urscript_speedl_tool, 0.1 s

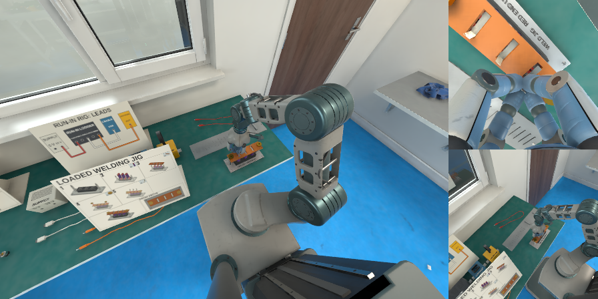R 68 659 425, 0 100 0, -89 -1 -45, 6, tips 0 -12 158, 10 0 159, 0 13 159, -11 0 158. Base. Head -23 57. Camera 773, 0 84 54, 100 0 0

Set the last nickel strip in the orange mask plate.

speedl(in_tool([-0.002, 0.005, 0.010, 0.00, 0.00, 0.00]), a=5)
rq_move(255)
set_thumb([0.000, 0.000, 0.000])
set_index([0.000, 0.000, 0.000])
set_middle([0.000, 0.000, 0.000])
set_ring([0.000, 0.000, 0.000])
set_base([0.000, 0.000, 0.00])
set_head([0.00, 0.00])
